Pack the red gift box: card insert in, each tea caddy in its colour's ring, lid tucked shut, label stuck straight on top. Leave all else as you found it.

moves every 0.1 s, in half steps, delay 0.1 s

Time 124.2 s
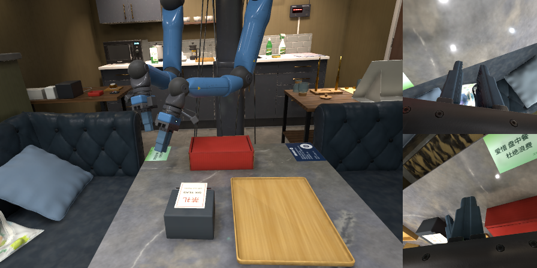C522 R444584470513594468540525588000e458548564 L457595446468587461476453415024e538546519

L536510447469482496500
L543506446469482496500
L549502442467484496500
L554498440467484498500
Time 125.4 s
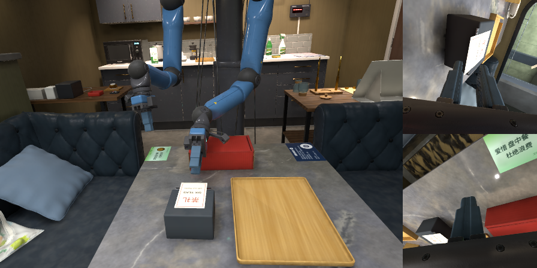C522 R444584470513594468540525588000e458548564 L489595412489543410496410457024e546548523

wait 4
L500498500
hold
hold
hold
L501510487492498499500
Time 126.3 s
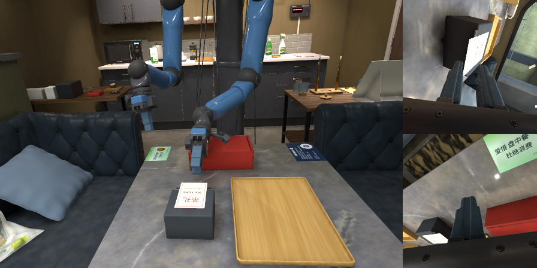C522 R444584470513594468540525588000e458548564 L490595412489542410497409458024e547548523

L499520474485498500500
L496520466485500500500
L496516466487500501500
L497510469488500502500
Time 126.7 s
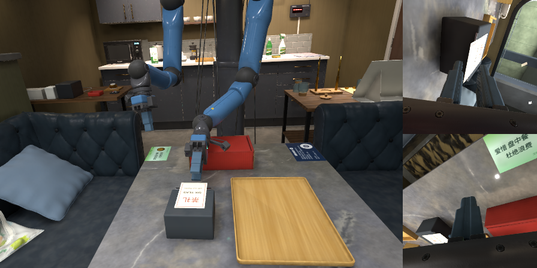C522 R444584470512594468540525588000e458548564 L489598407490534407497406466024e543546518

L497506475491500501500
L499502487
hold
hold
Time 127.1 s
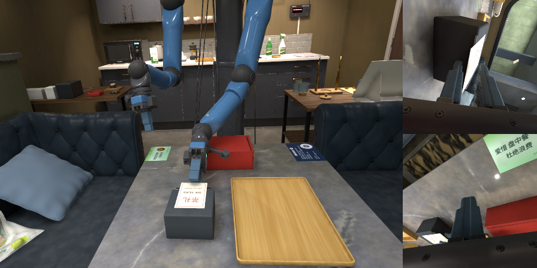C522 R444584470513594468540525588000e458548564 L489600402490528405498404472024e538544512

hold
L500498500500500500476
hold
hold
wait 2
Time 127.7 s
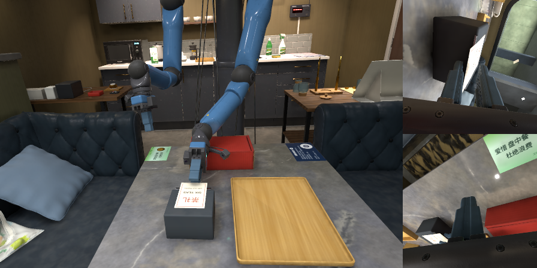C522 R444584470513594468540525588000e458548564 L489600402490528405498404472016e539544512

hold
hold
hold
R503498482509498495500 L500486504
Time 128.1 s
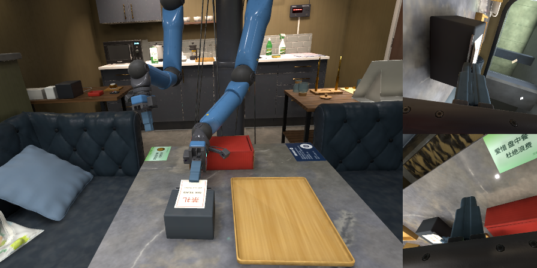C522 R444584470512594468540525588000e458548564 L489599401490527404498404473000e538544512

R506494464514494491500 L500462506
R513488449518492486500 L500446511
R521484446522492483500 L497438512496500500500
R520484454520494487500 L482438529488504502500
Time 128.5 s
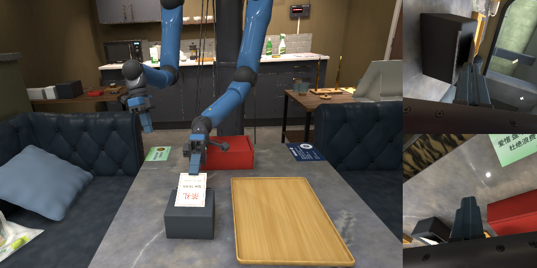C522 R446583463520595477538514591000e454544552 L489592403490528405498404472000e542546516

R517490468514496491500 L468444554483510504500
R508496484507498494500 L463466578483516504500
L462486597487520506500
L462486601487522506500
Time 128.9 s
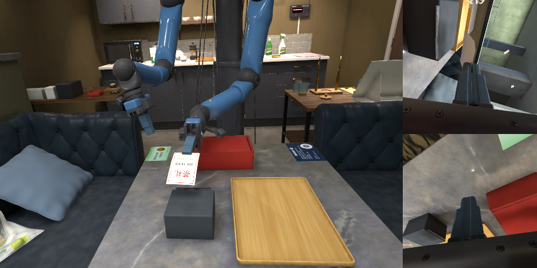C522 R449581455529595489535500594000e452537538 L483581414483519403498402481000e547549525

L465476594487524506500
L473474575488520504500
L479480552490514503500
L488488525495508502500
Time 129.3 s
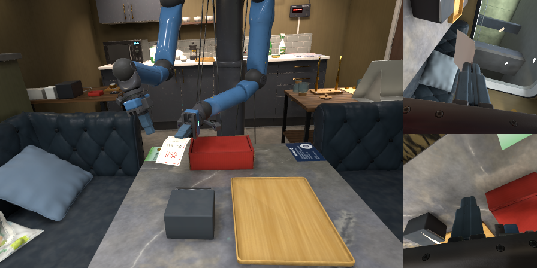C522 R449581455529595489535500594000e452537539 L476577434467509406500400490000e557551536

hold
R500498500
L499500502
hold
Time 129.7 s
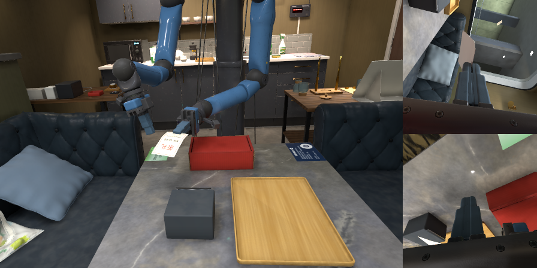C522 R449581455529595489535500594000e452537539 L474575437463507407500400493000e559551537

L500500500
B497500504
B490498517
B480496534
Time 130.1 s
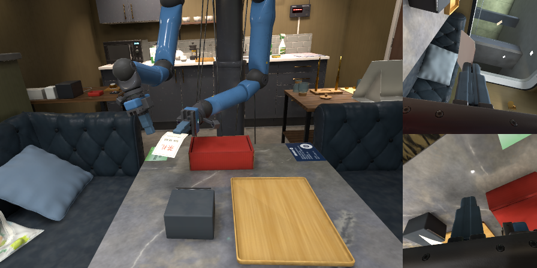C522 R450581455529595489535500594000e452537539 L475575437464507407500400493000e559551538

B471494548
B465492558
B462491563
B462492562
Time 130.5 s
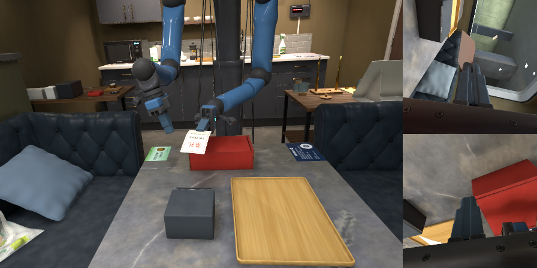C522 R466581457530595492524500597000e461537541 L493576442474507404501400492000e567551555

B467493555
B475494544
B485496528
B494499511
